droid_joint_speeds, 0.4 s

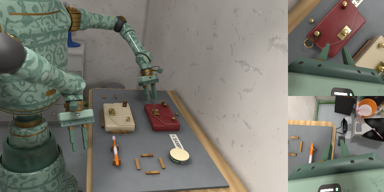R joints 102 27 -128 119 -159 100 112, 446 -197 886, 42 -35 -83, -64 -77 0, 27. L joints 90 71 -111 103 -118 43 3, 500 364 868, 41 -20 -89, -43 -90 0, 40. Torso joints 336. Base. Camera 837 -743 1396, -30 86 -41, 92 37 12

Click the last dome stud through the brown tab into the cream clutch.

[0.00, 0.00, 0.00, 0.00, 0.00, 0.00, 0.00, 0.76, -0.08, -0.41, 0.16, -0.73, 0.07, 0.13, 0.38, 0.60, -0.001, 0.000, 0.000, 0.000]
